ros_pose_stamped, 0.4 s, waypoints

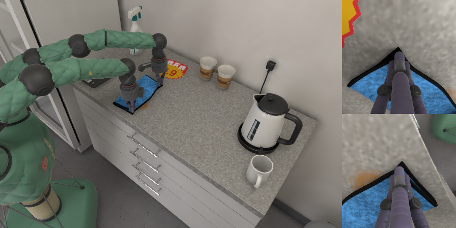R 586 137 24, 1 0 -100, -70 -71 -1, 5. L 729 317 25, 1 0 -100, 61 -79 1, 7. Camera 670 -726 906, 8 68 -73, 99 -10 2
right_pose: {position: {x: 0.5859, y: 0.1372, z: 0.0244}, orientation: {x: -0.924, y: 0.381, z: -0.002, w: 0.003}}
right_gripper: {position: 0.0046}
left_pose: {position: {x: 0.7294, y: 0.3173, z: 0.0250}, orientation: {x: 0.947, y: 0.322, z: 0.003, w: 0.002}}
left_gripper: {position: 0.0068}

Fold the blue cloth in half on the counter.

right_pose: {position: {x: 0.5859, y: 0.1373, z: 0.0243}, orientation: {x: -0.924, y: 0.381, z: -0.002, w: 0.003}}
right_gripper: {position: 0.0000}
left_pose: {position: {x: 0.7285, y: 0.3178, z: 0.0238}, orientation: {x: 0.947, y: 0.322, z: 0.003, w: 0.002}}
left_gripper: {position: 0.0058}
